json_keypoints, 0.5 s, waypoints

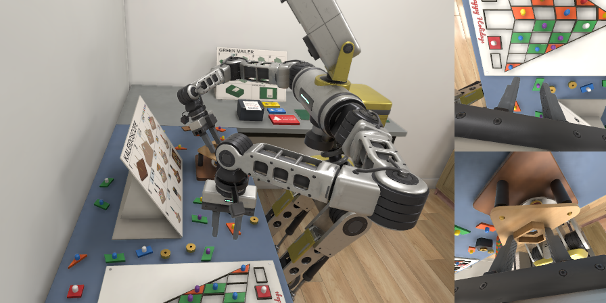R 355 -139 100, -50 29 -82, -50 -87 0, 48. L 380 354 152, 0 0 -100, 97 -22 0, 35. Base. Camera 489 899 675, -15 -86 -49, -99 12 9
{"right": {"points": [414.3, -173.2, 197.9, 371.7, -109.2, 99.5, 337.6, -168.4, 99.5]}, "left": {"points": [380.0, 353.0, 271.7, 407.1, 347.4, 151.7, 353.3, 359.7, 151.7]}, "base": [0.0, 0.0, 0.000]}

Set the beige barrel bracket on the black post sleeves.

{"right": {"points": [415.2, -173.4, 188.0, 371.4, -111.7, 89.7, 339.8, -166.6, 89.7]}, "left": {"points": [380.0, 353.1, 271.7, 407.0, 347.5, 151.7, 353.3, 359.8, 151.7]}, "base": [-0.1, 0.0, 0.000]}
